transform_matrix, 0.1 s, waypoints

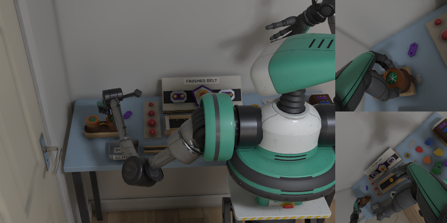R 441 -44 464, 10 91 -40, 57 -38 -73, 96, tips 15 -12 123, 21 106 124, 4 106 125, -13 107 122, -28 104 102. L 462 546 70, 0 1 -100, -95 -31 0, 48, tips 15 -15 124, 24 -78 125, 7 -79 126, -9 -40 59, -21 -40 53. Base. Camera -868 374 1171, 78 -3 -63, -4 -100 0
right matrix: 0.817 0.568 0.096 0.441 0.161 -0.384 0.909 -0.044 0.553 -0.728 -0.405 0.464; gripper: 0.096; thumb: 0.015 -0.012 0.123; index: 0.021 0.106 0.124; middle: 0.004 0.106 0.125; ring: -0.013 0.107 0.122; little: -0.028 0.104 0.102
left matrix: 0.311 -0.950 -0.003 0.462 -0.950 -0.311 0.012 0.546 -0.012 -0.001 -1.000 0.070; gripper: 0.048; thumb: 0.015 -0.015 0.124; index: 0.024 -0.078 0.125; middle: 0.007 -0.079 0.126; ring: -0.009 -0.040 0.059; little: -0.021 -0.040 0.053
base: 0.000 0.000 0.000

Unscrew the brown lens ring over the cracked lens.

right matrix: 0.815 0.572 0.098 0.440 0.164 -0.388 0.907 -0.044 0.556 -0.723 -0.410 0.465
left matrix: 0.871 -0.492 0.001 0.464 -0.492 -0.870 0.009 0.546 -0.004 -0.008 -1.000 0.072; gripper: 0.033; thumb: 0.016 -0.026 0.123; index: 0.023 -0.071 0.124; middle: 0.007 -0.072 0.124; ring: -0.009 -0.041 0.057; little: -0.021 -0.041 0.051
base: 0.000 -0.001 0.000
